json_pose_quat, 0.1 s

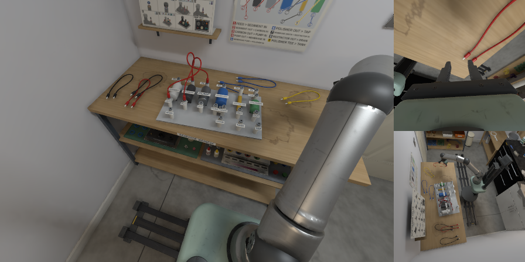R 584 -273 920, -22 -16 -96, 62 -78 -1, 41. Base. Camera 2 173 1423, 56 19 -80, 32 -95 0
{"arm": {"position": [0.584, -0.273, 0.920], "rotation": [0.041, 0.935, 0.327, -0.130], "gripper": 0.041}, "base": [0.000, 0.000, 0.000]}

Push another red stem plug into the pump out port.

{"arm": {"position": [0.590, -0.318, 0.894], "rotation": [0.068, 0.928, 0.294, -0.219]}}
